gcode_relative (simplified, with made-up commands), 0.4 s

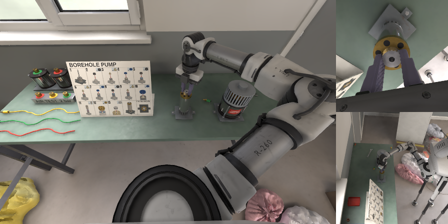R 722 -101 175, 0 0 -100, -59 -81 0, 25. Base. Camera 246 -1 596, 63 -1 -77, -2 -100 0

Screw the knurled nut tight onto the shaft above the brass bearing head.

G91 G1 X0.5 Y0.7 Z-0.2 A0.4 B0.2 C-45.4 S0.1
